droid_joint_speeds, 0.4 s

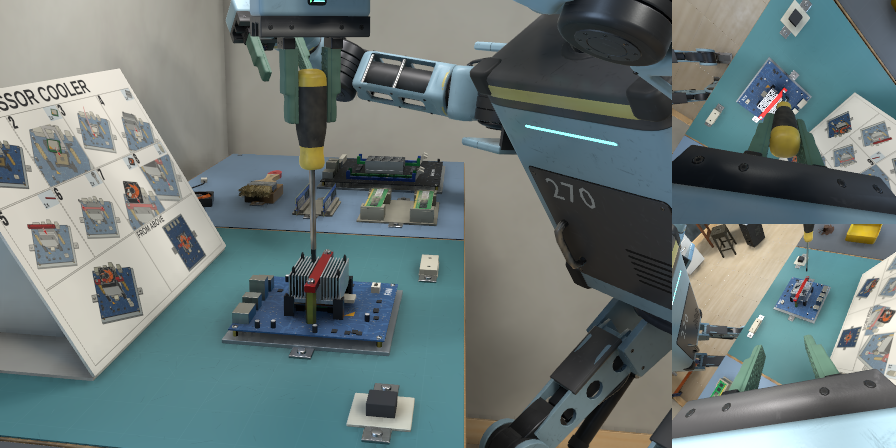R joints 130 62 -61 95 132 -92 -43, 483 -261 264, 0 71 -70, 100 1 0, 54. L joints 152 6 -93 53 112 -107 131, 592 58 249, 0 1 -100, 99 -14 0, 29. Torso joints 292. Base. Camera 912 748 348, -43 -86 -28, -89 45 1

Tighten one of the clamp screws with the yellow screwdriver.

[0.00, 0.00, 0.00, 0.00, 0.00, 0.00, 0.00, 0.51, -0.02, 0.01, 0.00, 0.03, -0.01, 0.02, 0.01, 1.00, 0.000, 0.000, 0.000, 0.000]
